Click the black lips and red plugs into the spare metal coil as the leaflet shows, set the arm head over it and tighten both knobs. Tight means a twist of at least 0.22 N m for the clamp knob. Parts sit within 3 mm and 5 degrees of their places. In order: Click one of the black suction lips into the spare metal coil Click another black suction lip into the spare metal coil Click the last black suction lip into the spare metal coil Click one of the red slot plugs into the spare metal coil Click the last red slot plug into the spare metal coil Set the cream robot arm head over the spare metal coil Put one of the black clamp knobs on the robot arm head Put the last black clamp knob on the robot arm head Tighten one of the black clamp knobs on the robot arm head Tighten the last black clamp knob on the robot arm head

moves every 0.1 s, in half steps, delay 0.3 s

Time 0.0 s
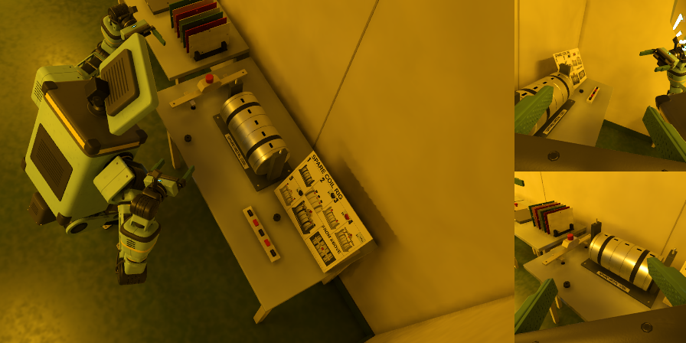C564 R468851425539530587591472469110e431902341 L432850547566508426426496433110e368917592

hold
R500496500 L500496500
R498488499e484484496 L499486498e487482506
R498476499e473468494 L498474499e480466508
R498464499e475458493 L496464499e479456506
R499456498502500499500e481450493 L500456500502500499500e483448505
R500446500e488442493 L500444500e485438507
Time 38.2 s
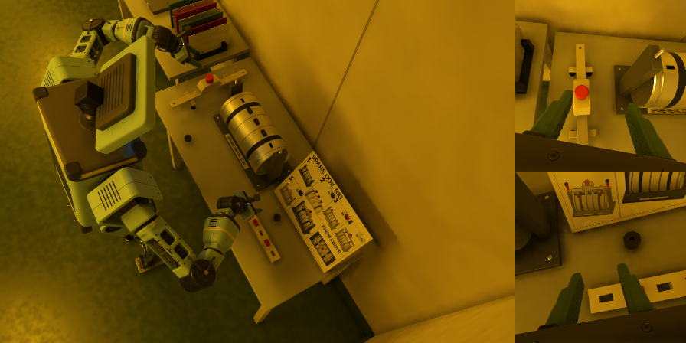C564 R546933418556577531548500412042e490871331 L475875562561577521533500406065e373859574

hold
hold
hold
hold
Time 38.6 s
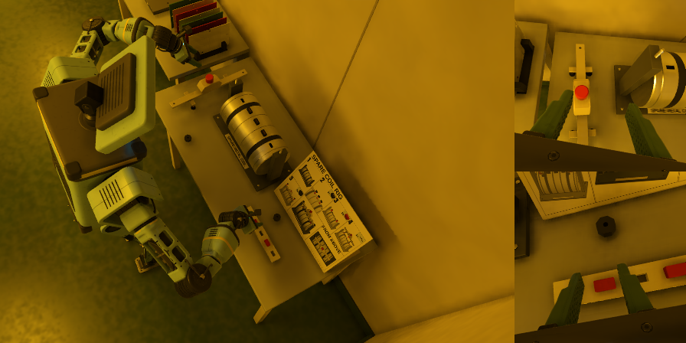C564 R547942408556577531548500412042e487869327 L475875562561577521533500406065e373859574

R498516501
R498532501
R498536501500498500500
R500528500
R500516500
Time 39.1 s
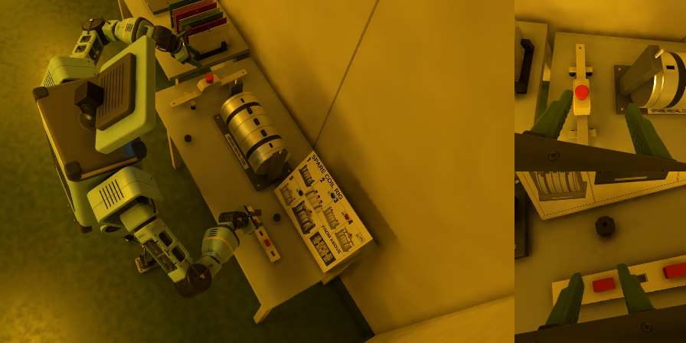C564 R547944408556577531548500412042e486871328 L475875562561577521533500406065e373859574

hold
hold
R498500501500500500460
R500500500500500500460
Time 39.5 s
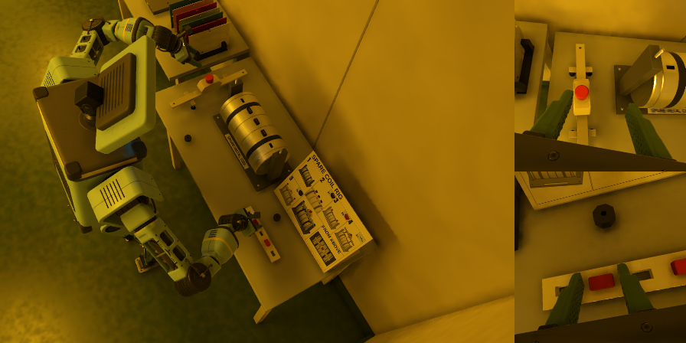C564 R547949408556577531549500413042e486873329 L475875562561577521533500406065e373859574

R500500500500500500463
hold
R500496500
R500478500
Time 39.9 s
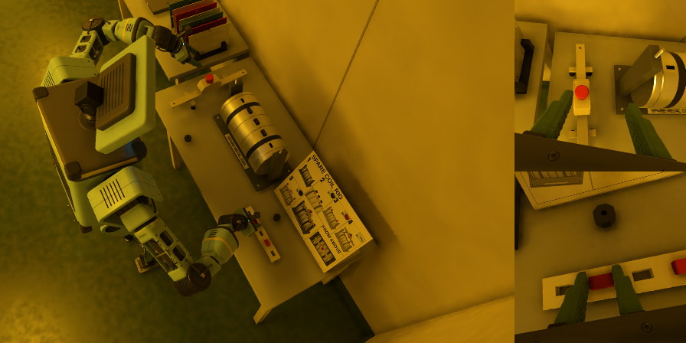C564 R547949408556577531549500413029e486873329 L475875562561577521533500406065e373859574

R499458502
R495446518
R488444537
R480446558
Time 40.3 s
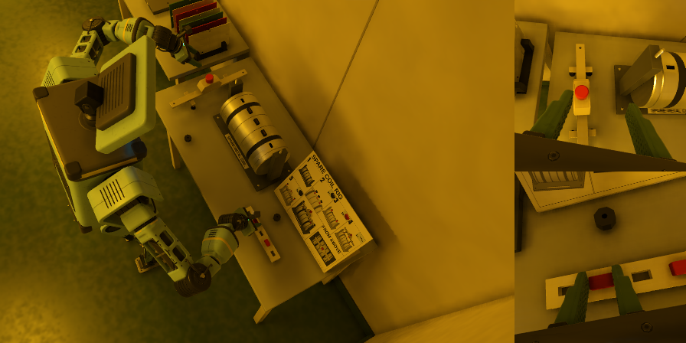C564 R547946409556577531549500413029e486872328 L475875562561577521533500406065e373859574

R475446577
R473446583
R474444585
R474442585
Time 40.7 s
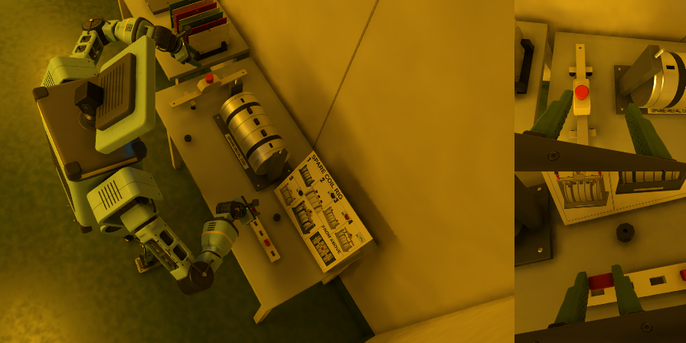C564 R544934418556577531549500413029e489870329 L475875562561577521533500406065e373859574

R471444584
R471446584
R473446583
R474444585500502500500
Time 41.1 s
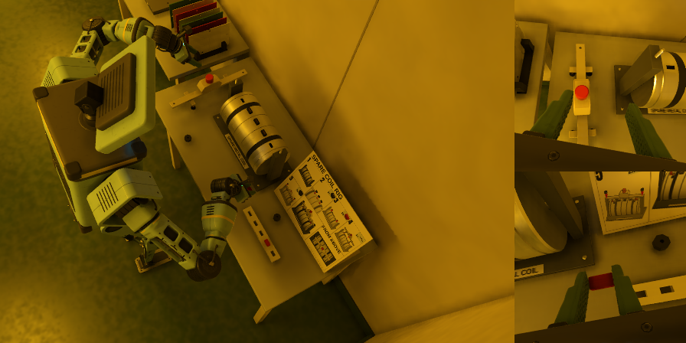C564 R537920439556577531549500413029e496878345 L475875562561577521533500406065e373859574

R474446585
R475450589
R475454591
R478460594e508502608
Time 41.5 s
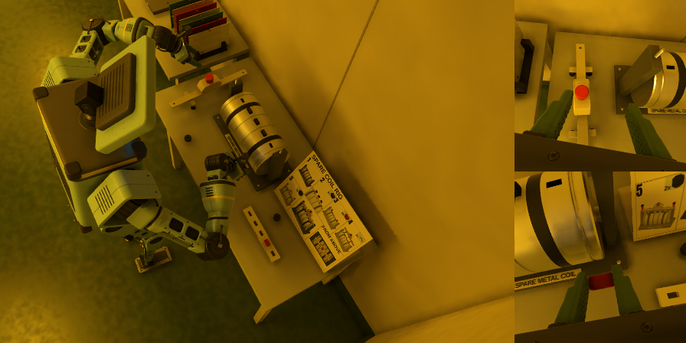C564 R531908458556577531548500412029e502882365 L475875562561577521533500406065e373859574

R482466598
R484474599
R487480600
R489486602
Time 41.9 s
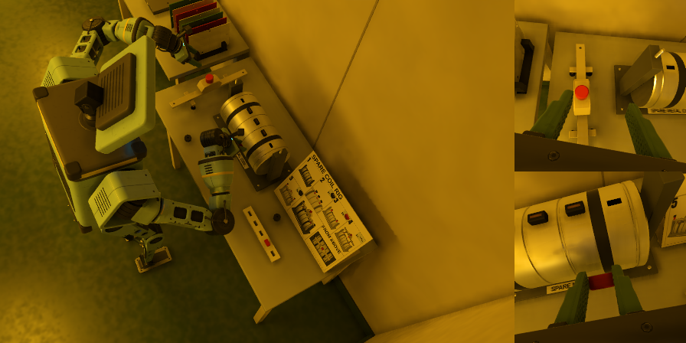C564 R526899478555577531548500412029e505882389 L475875562560577521533500406065e373859574

R492492603
R494498604
R494502604
R496504604
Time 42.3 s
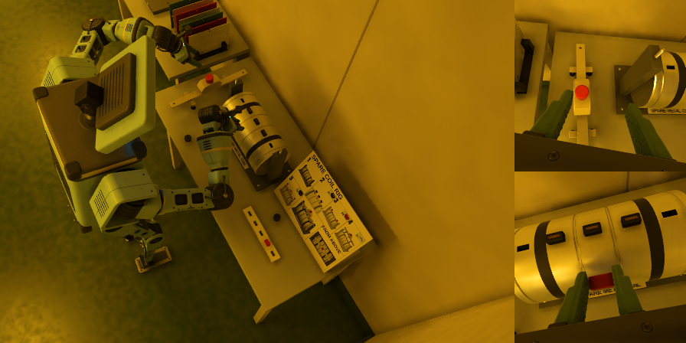C564 R523896501555577530548500412029e502877411 L475875562560577521533500406065e373859574

R498504597
R499502578
R499502552
R500502527
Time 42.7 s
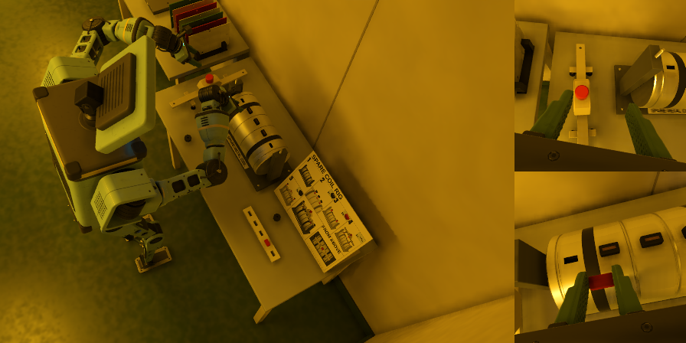C564 R522896523555578530548500412029e494870431 L475875562560577521533500406065e373859574

hold
hold
hold
R515504508
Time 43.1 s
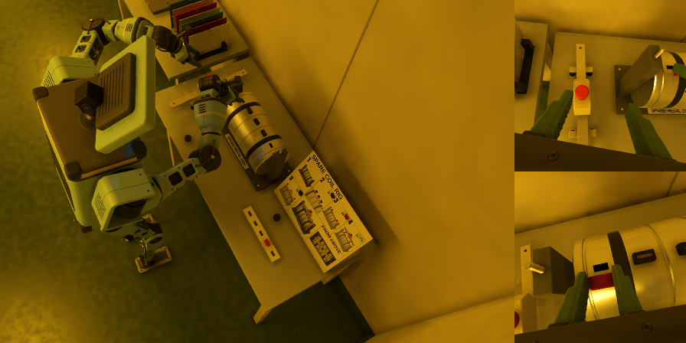C564 R522897531555577531548500412029e490867438 L475875562561577521533500406065e373859574

R528508517
R527510515
R519516509
R510520505
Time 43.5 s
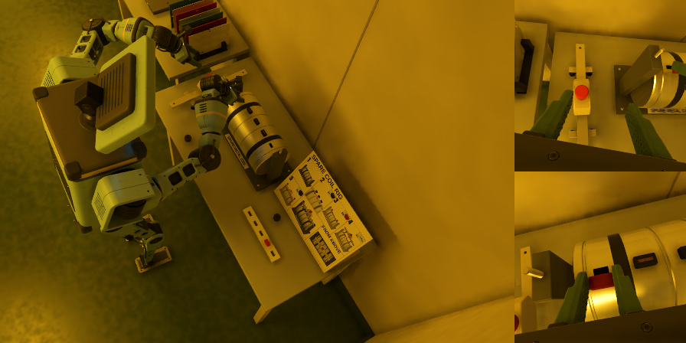C564 R525898532555577531548500412029e489866439 L475875562561577521533500406065e373859574

R503522503
R500524500
R500528500
R504520501
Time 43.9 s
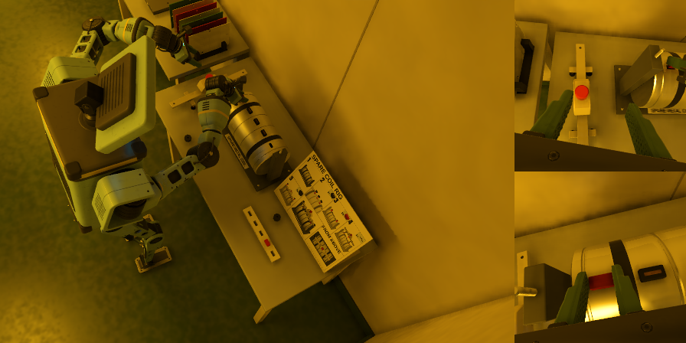C564 R527901534555577531548500413029e488866440 L475875562561577521533500406065e373859574

R504514499500500500500
hold
hold
R504506499
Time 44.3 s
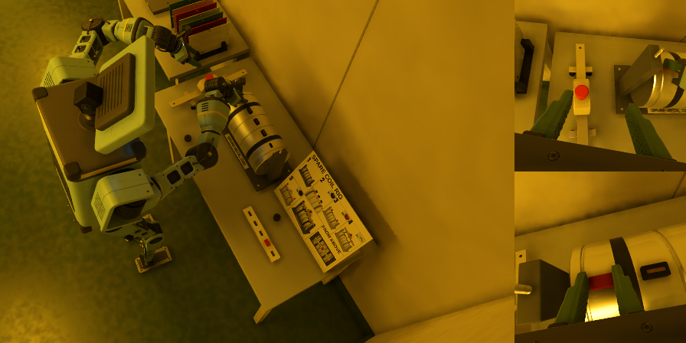C564 R527903534556577532549500413029e487867440 L475875562561577521533500406065e373859574

R504498499
R504496499
hold
hold
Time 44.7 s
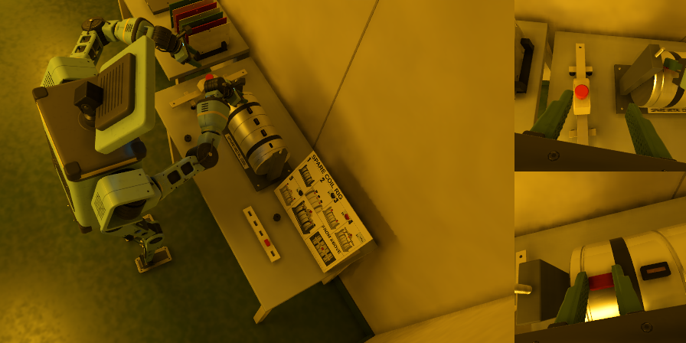C564 R527903534556577532549500413029e488867440 L475876562560577521533500406065e373859574

hold
R502496499498500501515
R502496499500500500513
R502498499500500500500
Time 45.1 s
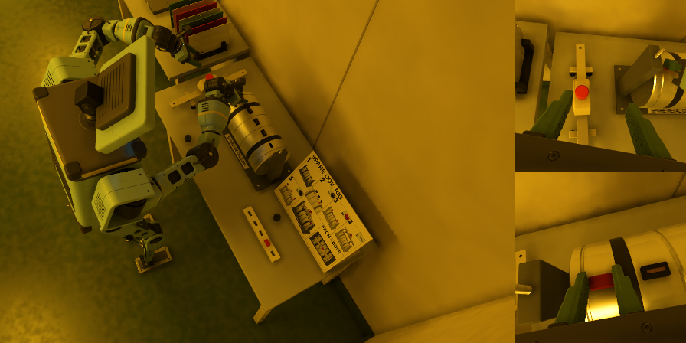C564 R527903534556577531549500413029e488867440 L475875562561577521533500406065e373859574

hold
R498496499
R484484488
R472472471
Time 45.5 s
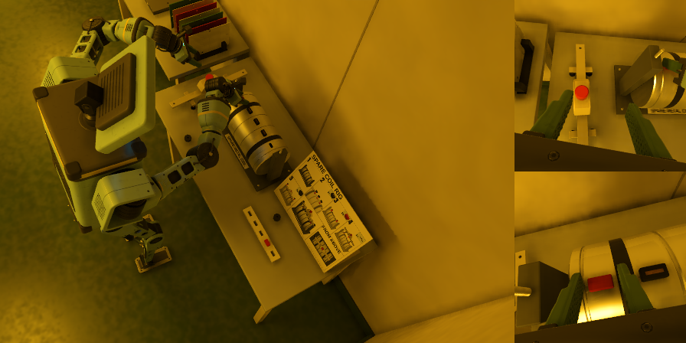C564 R527903534556577531549500413042e488867440 L475875562561577521533500406065e373859574

R479478439
R494492412
R508504397
R514508393
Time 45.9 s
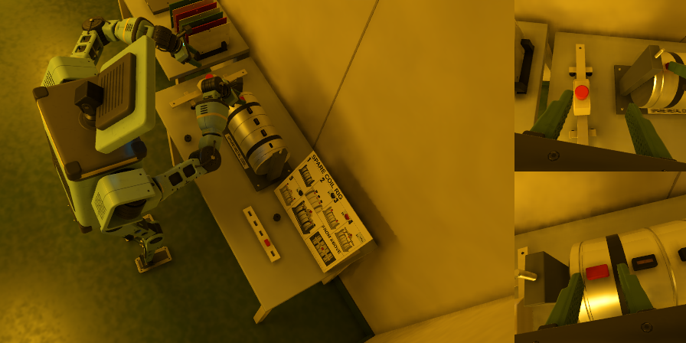C564 R523898529556577531549500413042e490868437 L475875562561577521533500406065e373859574

R516510393
R516512393e524530401
R516512393e516526401
R517514392
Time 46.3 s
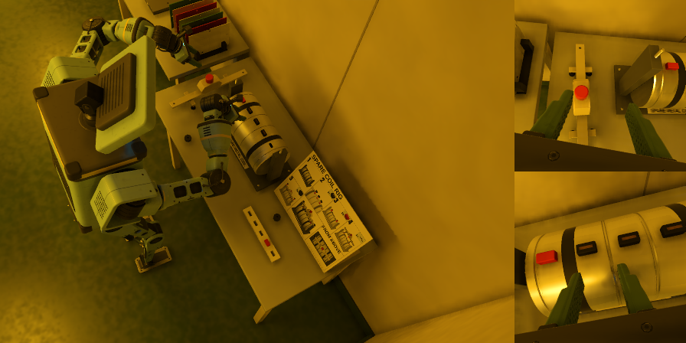C564 R526899504556577532549500413042e502877412 L475875562561577521533500406065e373859574

R521518396
R522524395
R522526395
R524528401
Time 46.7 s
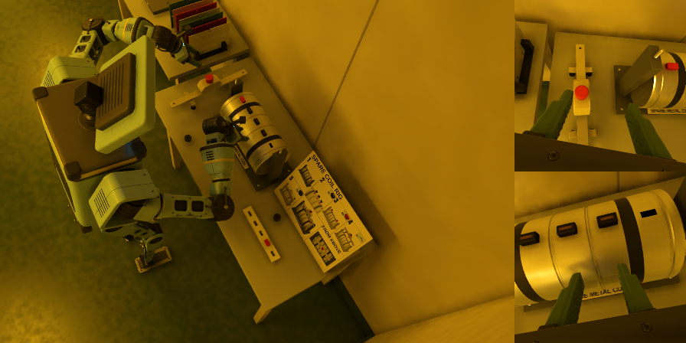C564 R529901484556577532549500413042e504881396 L475875562561577521533500406065e373859574

R526532400
R527536404
R530540405
R530542405
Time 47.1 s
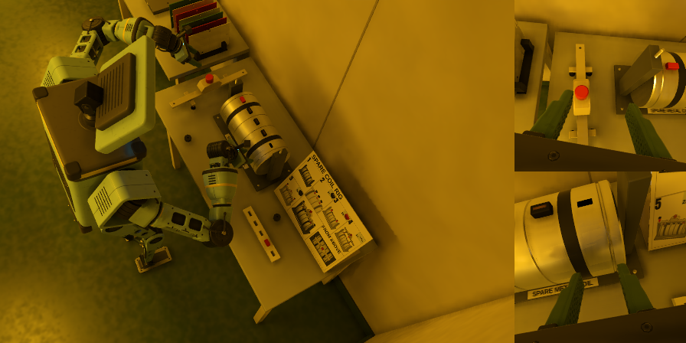C564 R535907459556577531548500413042e503881366 L475875562561577521533500406065e373859574

R530544405
R531544409
R533546409
R532546407
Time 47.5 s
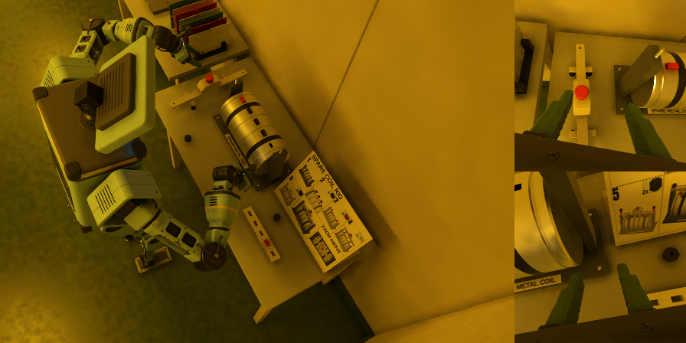C564 R542917438556577531549500413042e497876345 L475875562561577521533500406065e373859574

R531544409
R530544407
R532546407
R532544407
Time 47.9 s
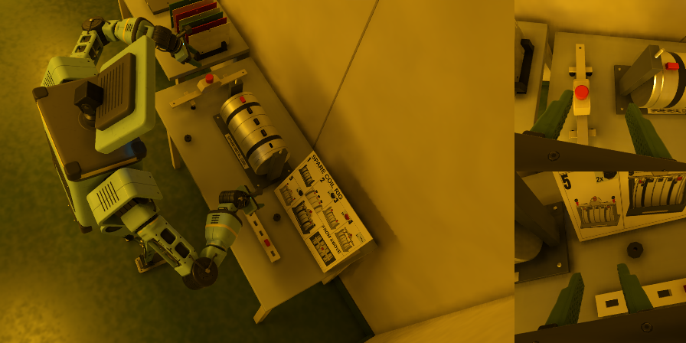C564 R549927418556577531549500413042e490868330 L475875562561577521533500406065e373859574

R531544409
R528540414501500498500
R523532430
R516524451
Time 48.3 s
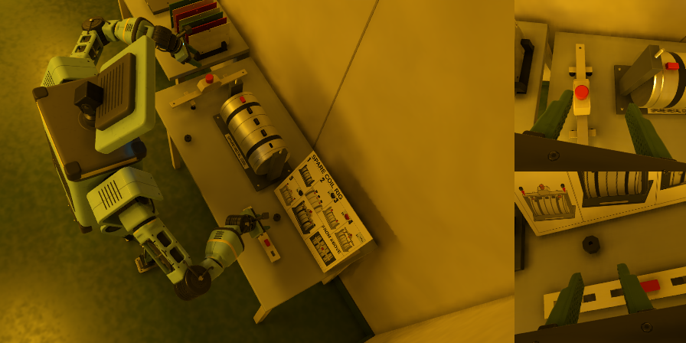C564 R556936398556577531549500413042e486861322 L475875562561577521533500406065e373859574

R509512476
R502504493
hold
R500500500
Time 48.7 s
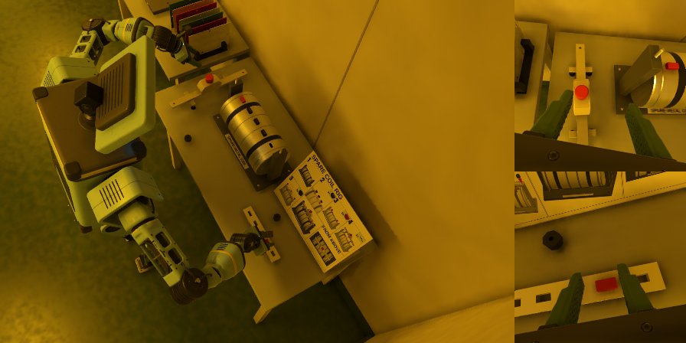C564 R560942386557576532549500413042e484859320 L475875562561577521533500406065e373859574

R500502500
R501518502
R501534502
R499536502
R500526500
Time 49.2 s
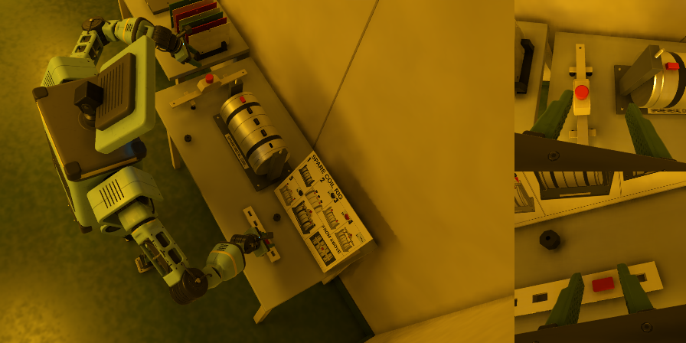C564 R560943386557576532549500413042e484860321 L475875562561577521533500406065e373859574

R500516500
R499506498499500502500
R498500501
hold
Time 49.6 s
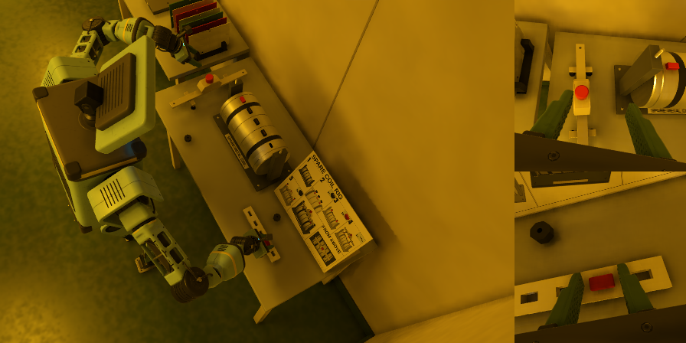C564 R560949387557576532549500413042e484864323 L475875562561577521533500406065e373859574

hold
R500500500500500500460
R500500500500500500460
R500500500500500500462
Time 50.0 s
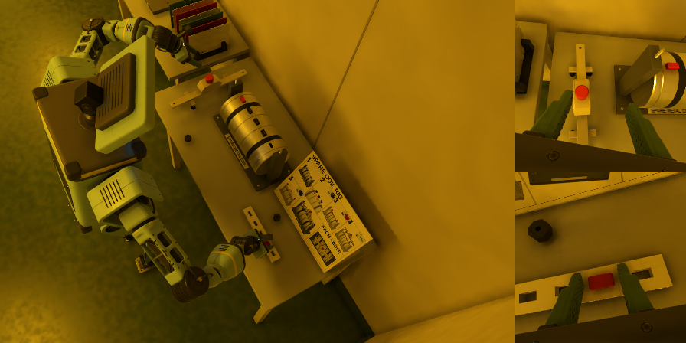C564 R559949387556577531549500413042e485864323 L475875562561577521533500406065e373859574

hold
R500496500
R500476500
R501456504
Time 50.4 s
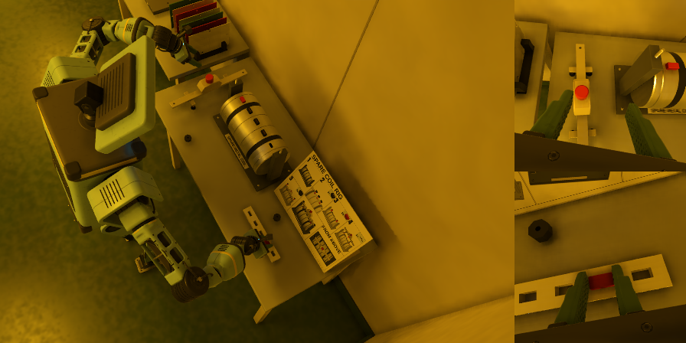C564 R559949387556577531549500413029e485864323 L475875562561577521533500406065e373859574

R497444518
R491440534
R487434552
R483430568
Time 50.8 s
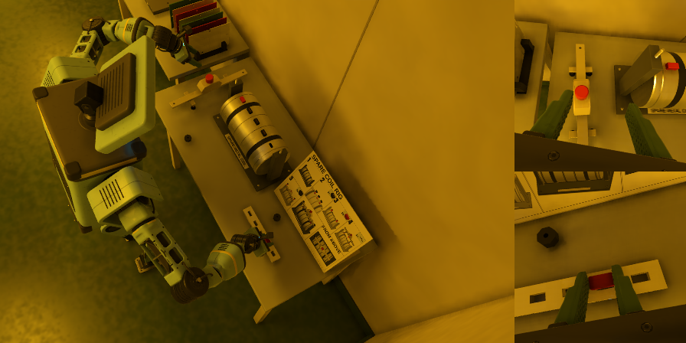C564 R559941388556577531549500413029e485859321 L475875562561577521533500406065e373859574

R481428577
R480428579
R481428577
R481430577
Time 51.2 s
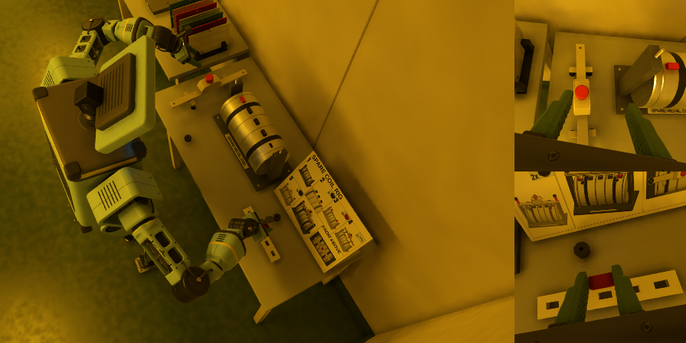C564 R555926402556577531549500413029e487858322 L475875562561577521533500406065e373859574

R483434581
R486436586501500498500
R489444589
R491450593
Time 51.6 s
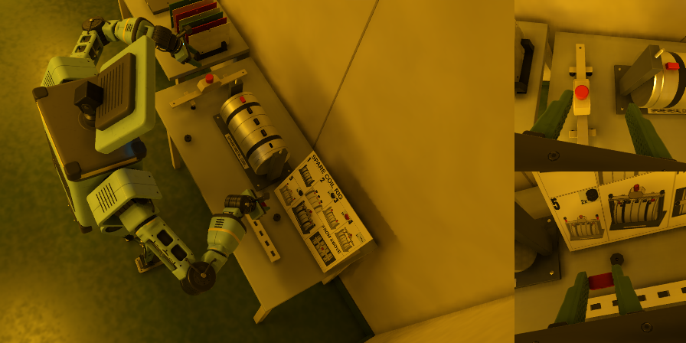C564 R551910419556577531549500413029e493862330 L475875562561577521533500406065e373859574

R495460600
R499468601
R502478604
R505486605
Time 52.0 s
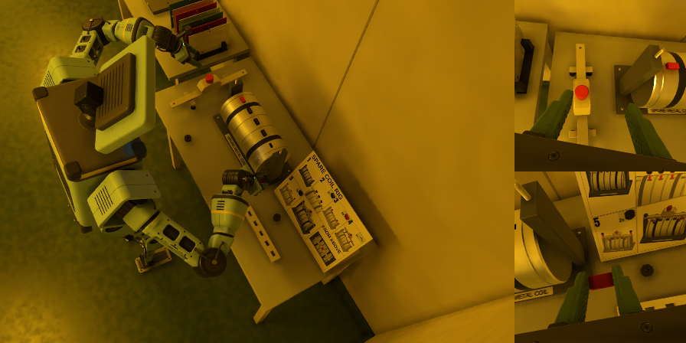C564 R549899439557576532549500413029e502869347 L475875562561577521533500406065e373859574

R509496604
R511502599
R509502579
R506502555
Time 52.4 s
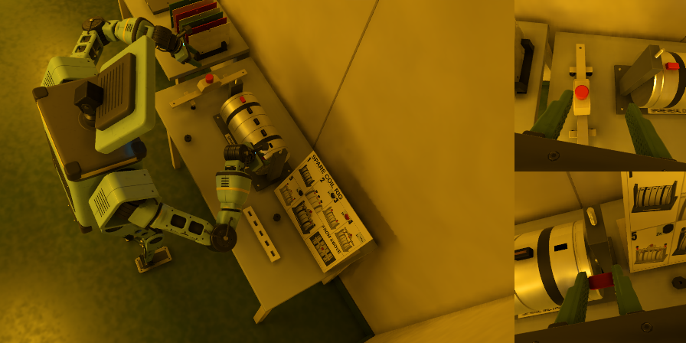C564 R550896460556576531549500413029e507872365 L475875562560577521533500406065e373859574

R504502528
R500502508
hold
hold
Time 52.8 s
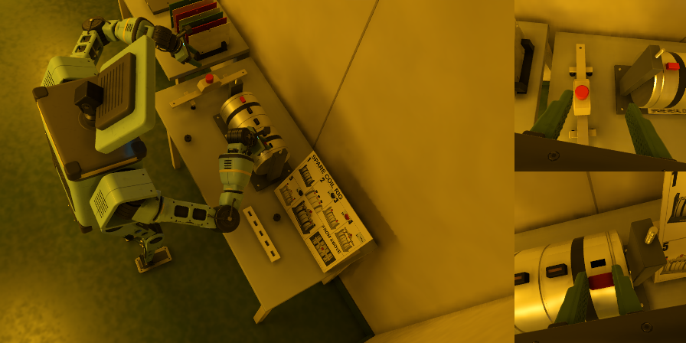C564 R552897475556576531548500413029e509873382 L475875562561577521533500406065e373859574

R517504507
R530506516
R531510518
R525514513
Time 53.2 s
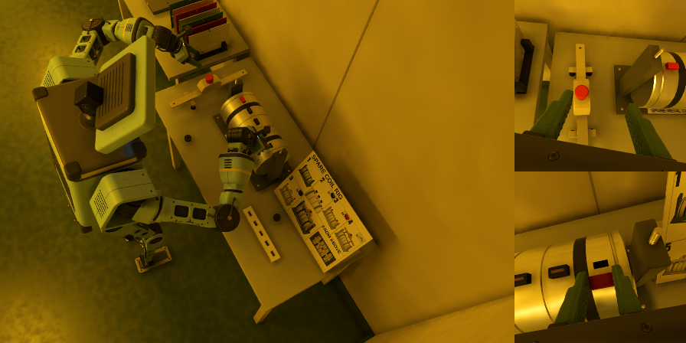C564 R553897476557576532548500413029e509873384 L475875562561577521533500406065e373859574

R514520506
R504522501
R500524500
R501526498
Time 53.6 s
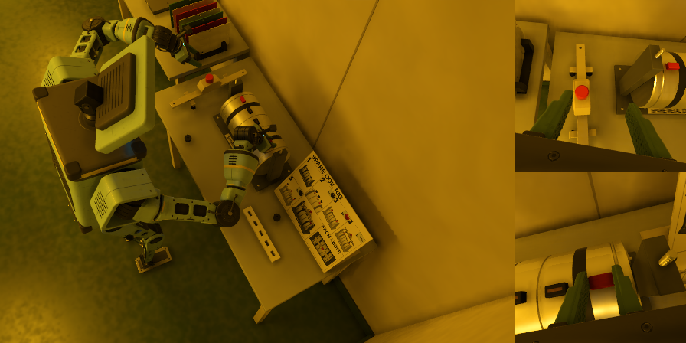C564 R558899479556576532549500413029e509872387 L475876562561577521533500406065e373859574

R502516499
R501516498
hold
hold
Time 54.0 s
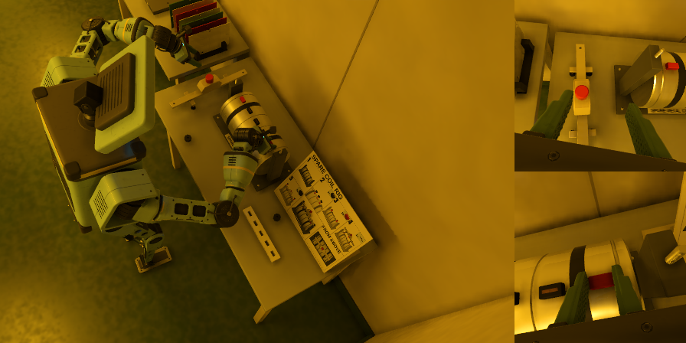C564 R558903479557576532549501413029e509874387 L475875562561577521533500406065e373859574

R501506498e497508503
R501498498e499504504
hold
R501496498
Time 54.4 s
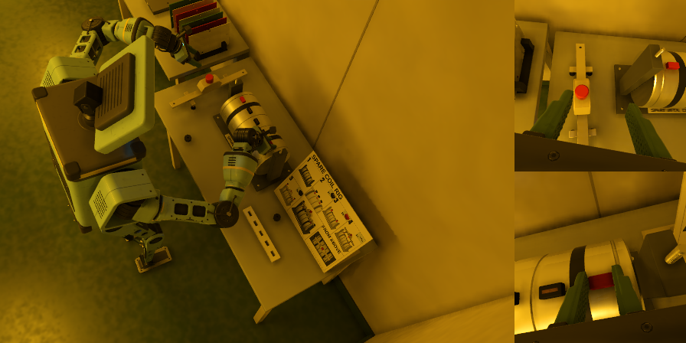C564 R558903479557576532549501413029e508875387 L475876562560577521533500406065e373859574

hold
hold
R501496498498502501515
R501496498498502501513
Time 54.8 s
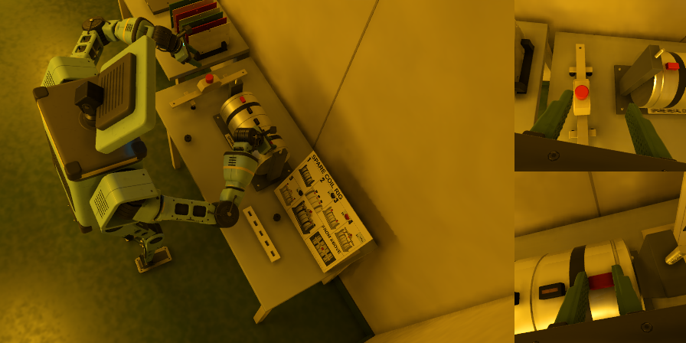C564 R558903479556576532549501413029e508875388 L475875562561577521533500406065e373859574

R498500501500500500500
hold
R498500499
R484484490
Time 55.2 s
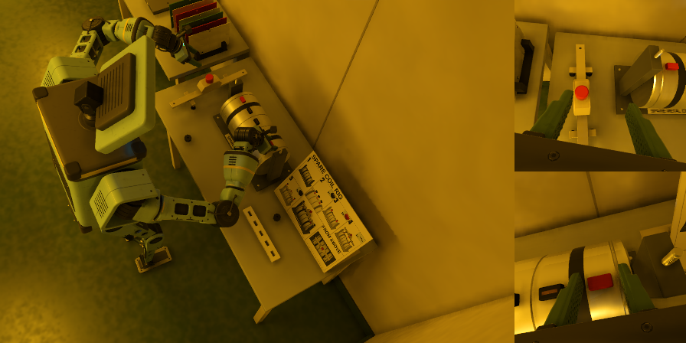C564 R558902479557576531548500412042e508874388 L475875562561577521533500406065e373859574

R468466483
R455444474
R446430468
R450422461
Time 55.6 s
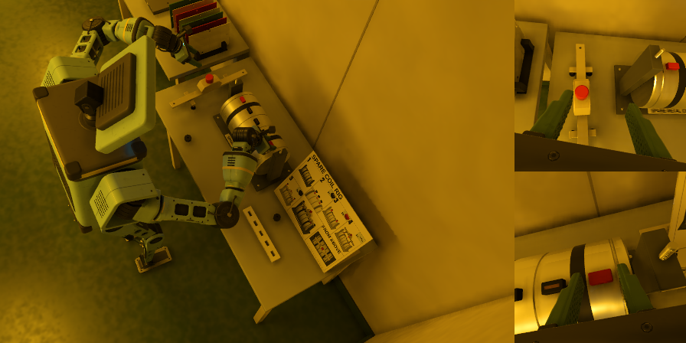C564 R556900477557576531548500412042e509874387 L475875562561577521533500406065e373859574

R458428450498500501523
R479448431499496502500
R502466411499490502500
R518482401500488500500
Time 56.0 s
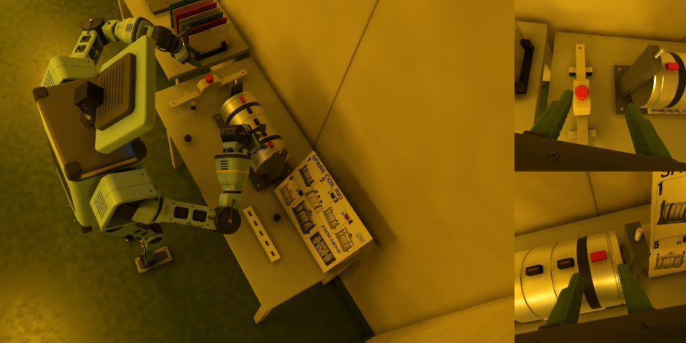C564 R544883468557576531548500412044e511869379 L475875562561577521533500406065e373859574

R524492401500490500500
R527496402501490502500
R527494402501490502500
R527494402498490501500
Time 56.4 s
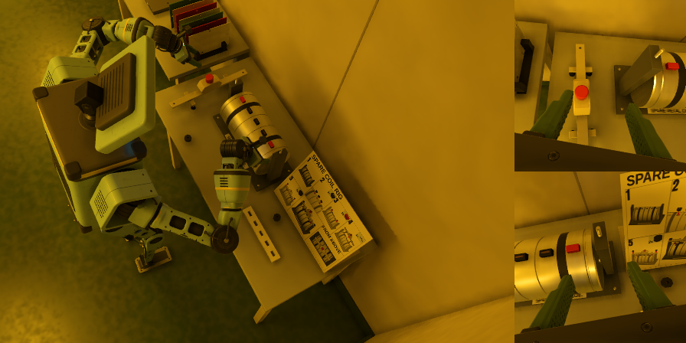C564 R547878447554576535555500416065e508865357 L475875562561577521533500406065e373859574

R525496409498492501500
R520496427500494500500
R513496448500494500500
R508498472
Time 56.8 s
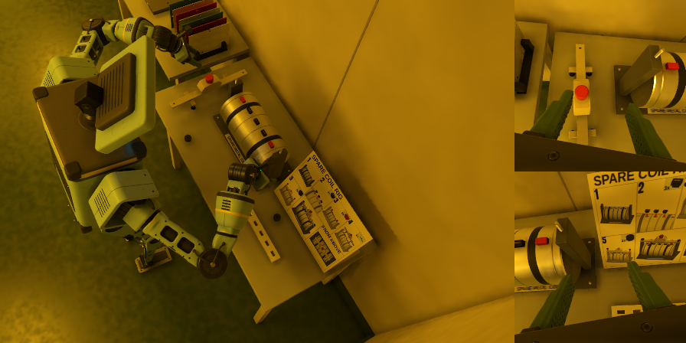C564 R552877426551577539561500421065e499857336 L475875562561577521533500406065e373859574

hold
hold
R500500500
L500500500500502500500
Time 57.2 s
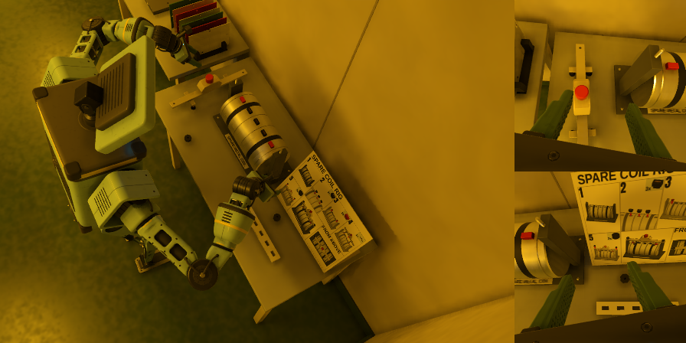C564 R554876419550577540563500422065e495854329 L475875562561577521533500406065e373859574

L506500505500514500500
L511500509501526502500
L514500512501532504500
L516500512501534504500
L516502510501534504500
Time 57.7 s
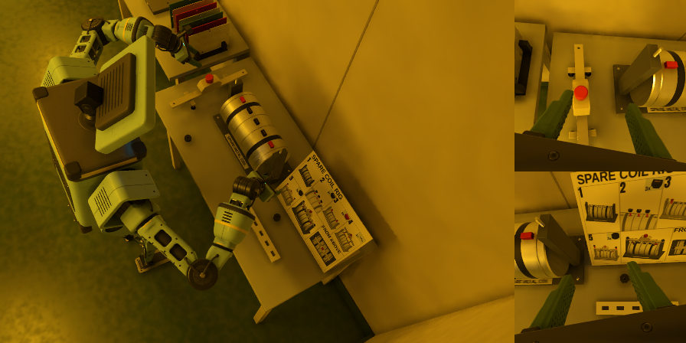C564 R554876419550577540563500422065e495853329 L476875563562577517526500403065e373859574

L516500510501534504500
L514500512501534504500
L514502512501536502500
L512506511501536502500
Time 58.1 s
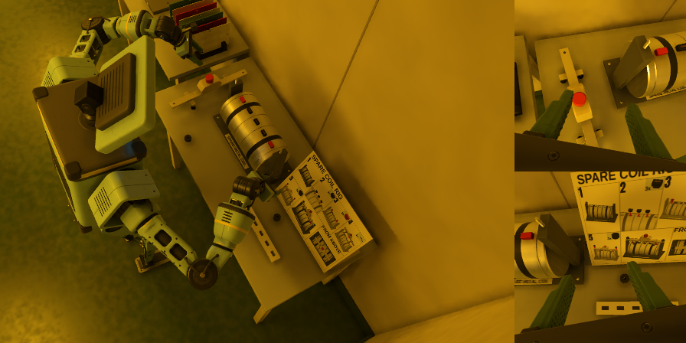C564 R554876419550577540563500422065e495854329 L479876565562579504504501400065e373858574

L512508511501534504500
L511510509501534504500
L511514507501534504500
L507518508501536504500
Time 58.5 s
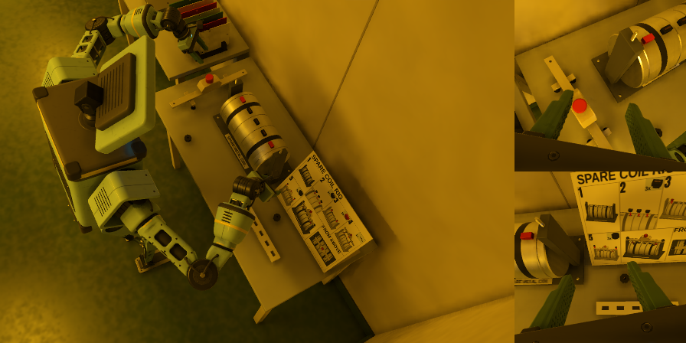C564 R554876419550577540563500422065e495854329 L482876568558580486474502404065e379858574

L507522508501534504500
L509534510501528504500
L510548512501524504500
L510572514501520504500
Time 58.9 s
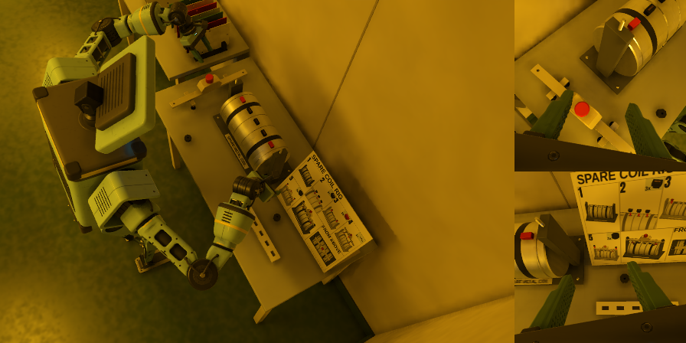C564 R554876419550577540563500422065e495854329 L484880570550582472449501414065e386859573

L510592512502518501500
L507598508502514501500
L504592507501512502500
L501576504500510500500
